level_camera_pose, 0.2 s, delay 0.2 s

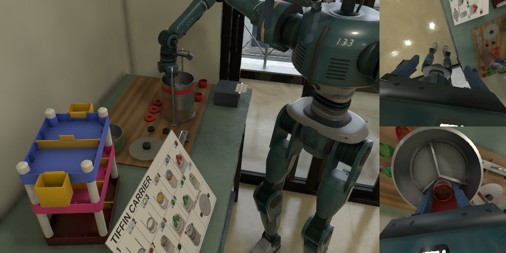R -89 753 1301, -1 100 2, 31 2 -95, 50. L 235 329 835, 0 100 0, -66 0 75, 110. Base. Camera 916, 0 60 80, 100 1 0
R478688575499600502531502405050 L559582459500600500434500575110 B500500500

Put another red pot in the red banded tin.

R478685575499600502531502405055
